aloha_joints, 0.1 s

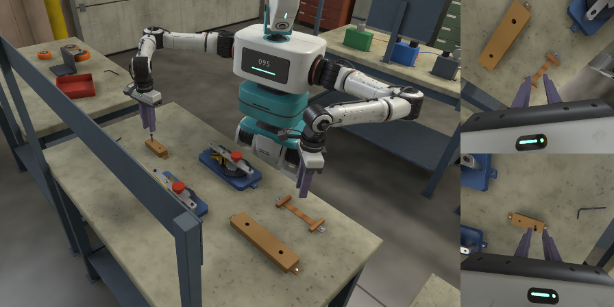R joints 93 61 -91 102 92 -92 -137, 458 -322 98, 0 0 -100, -4 -100 0, 28. L joints 107 63 -103 102 98 -91 -14, 450 339 127, 0 0 -100, -80 -61 0, 32. Torso joints 373. Base. Camera 1233 588 862, -66 -44 -61, -58 82 3
[1.875, 1.102, -1.803, 1.785, 1.711, -1.581, -0.253, 0.25, 1.625, 1.061, -1.582, 1.773, 1.602, -1.604, -2.391, 0.22, 0.373, 0.000, 0.000, 0.000]

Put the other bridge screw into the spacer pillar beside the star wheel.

[1.874, 1.102, -1.803, 1.784, 1.711, -1.581, -0.253, 0.25, 1.613, 1.055, -1.586, 1.776, 1.593, -1.591, -2.382, 0.22, 0.373, 0.000, 0.000, 0.000]
